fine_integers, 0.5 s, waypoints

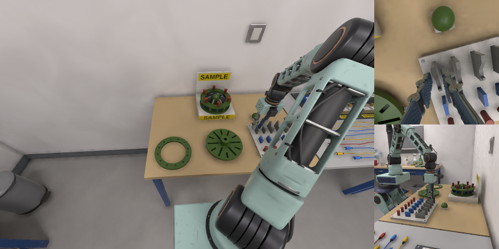R 480 -289 850, 0 0 -100, -1 -100 0, 22. Base. Camera -3 130 1463, 65 -4 -76, -6 -100 0
48027,-28876,84957,-31410,129,10,2234,0,0,0

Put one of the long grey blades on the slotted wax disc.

48009,-28901,84442,-31429,132,-20,35,-7,-6,0
